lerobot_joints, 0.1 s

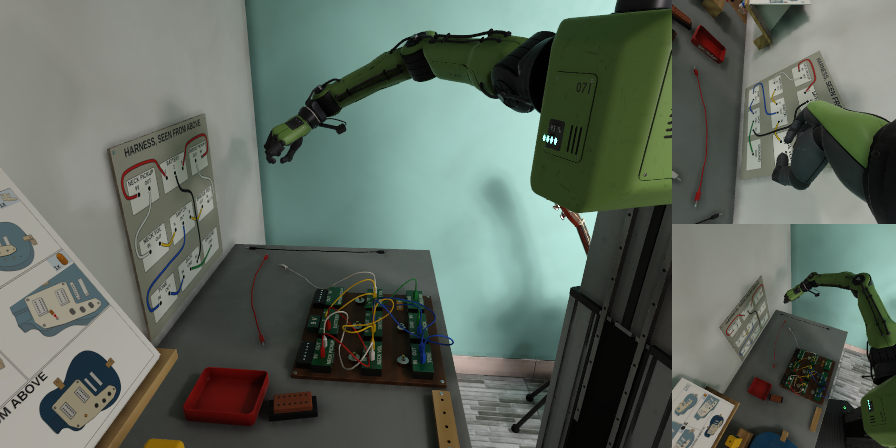R joints -35 98 58 42 54, 472 -654 1120, 43 -27 -86, 74 65 17, 9, tips 17 30 106, 18 65 107, 6 44 74, -10 40 66. Torso joints 824. Base. Camera 546 500 1412, -19 -91 -38, -98 21 -2
{"j1.pos": -35.2, "j2.pos": 97.9, "j3.pos": 57.9, "j4.pos": 42.4, "j5.pos": 54.4, "grip.pos": 10, "thumb_x.pos": 17.5, "thumb_y.pos": 29.7, "thumb_z.pos": 106.4, "index_x.pos": 17.6, "index_y.pos": 64.7, "index_z.pos": 107.4, "middle_x.pos": 6.4, "middle_y.pos": 43.6, "middle_z.pos": 73.9, "ring_x.pos": -9.9, "ring_y.pos": 40.0, "ring_z.pos": 66.3, "t1.pos": 824.0, "forward.pos": 0.0, "left.pos": 0.0, "turn_left.pos": 0.0}

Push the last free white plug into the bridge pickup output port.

{"j1.pos": -35.1, "j2.pos": 98.3, "j3.pos": 57.4, "j4.pos": 43.2, "j5.pos": 54.8, "grip.pos": 10, "thumb_x.pos": 17.4, "thumb_y.pos": 29.6, "thumb_z.pos": 106.4, "index_x.pos": 17.8, "index_y.pos": 65.1, "index_z.pos": 107.4, "middle_x.pos": 6.3, "middle_y.pos": 43.4, "middle_z.pos": 73.6, "ring_x.pos": -9.9, "ring_y.pos": 40.0, "ring_z.pos": 65.5, "t1.pos": 796.3, "forward.pos": 0.0, "left.pos": 0.0, "turn_left.pos": 0.0}
